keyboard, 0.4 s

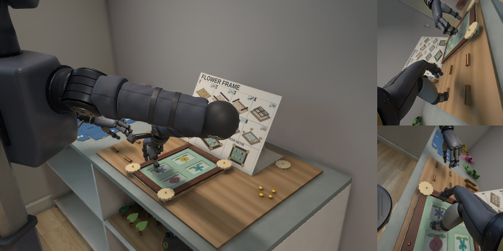R -163 672 1063, -1 100 2, -44 -2 90, 67, tips 15 5 124, 24 88 126, 6 87 125, -10 41 65, -21 39 59. L -309 672 1284, 50 82 28, -84 38 39, 48, tips 15 -15 124, 23 -78 125, 6 -79 125, -10 -40 66, -21 -39 60. Base. Camera 748, -2 44 90, 100 5 0

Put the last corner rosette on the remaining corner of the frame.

R> d89 r4 s31 e15 x1
